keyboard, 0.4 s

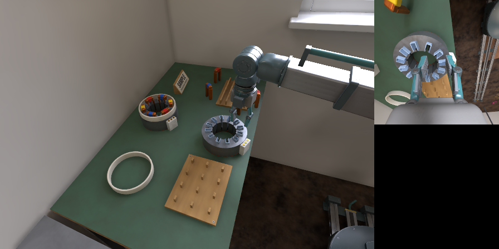R 147 519 528, 0 100 0, 82 0 -57, 41. Base. Camera 620, -6 70 71, 100 9 0

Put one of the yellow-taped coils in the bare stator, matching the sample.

> d8 r2 w86 e23
